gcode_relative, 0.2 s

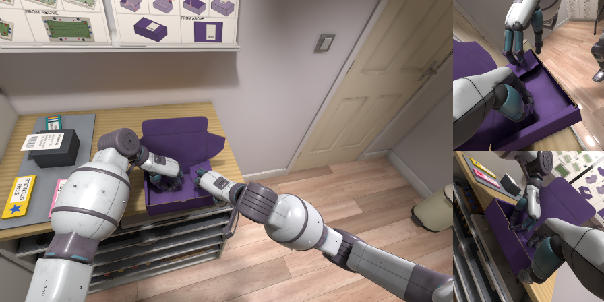R 668 2 946, 31 -13 -94, 91 33 25, 67, tips 22 16 153, 30 100 155, 6 107 154. L 777 113 901, 0 -1 -100, 24 97 -1, 0, tips 22 -52 151, 29 -70 153, 6 -73 153. Base. Camera 330 243 1630, 52 -42 -74, -50 -86 14

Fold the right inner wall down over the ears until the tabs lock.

T1 G91 G1 X-6.2 Y-4.9 Z-0.6 A2.7 B1.1 C11.8 S50.1
T1 M100 (thumb) 0.0 4.7 0.0
T1 M100 (index) 0.0 -0.9 0.0
T1 M100 (middle) -0.2 -4.7 0.2
T2 G91 G1 X0.0 Y0.0 Z0.0 A0.0 B0.0 C0.0 S10.0
